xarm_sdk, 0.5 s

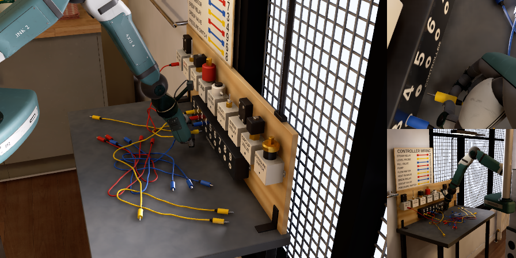R 532 367 52, 22 78 -58, 27 -62 -73, 0, tips 19 36 106, 18 58 107, 7 45 63. Base. Camera 722 -908 808, -12 86 -50, 99 14 0
arm.set_servo_cartesian([531.8, 367.1, 52.3, -128.5, -20.7, -0.3])
arm.set_gripper_position(2)
arm.move_thumb(18.6, 36.4, 105.7)
arm.move_index(18.4, 58.0, 107.2)
arm.move_middle(6.8, 45.3, 63.2)
base.move(0.0, 0.0, 0.0)

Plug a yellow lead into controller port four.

arm.set_servo_cartesian([538.1, 372.5, 53.7, -126.4, -20.8, -4.1])
arm.set_gripper_position(0)
arm.move_thumb(19.6, 52.7, 95.7)
arm.move_index(22.1, 41.5, 96.8)
arm.move_middle(6.8, 45.1, 63.7)
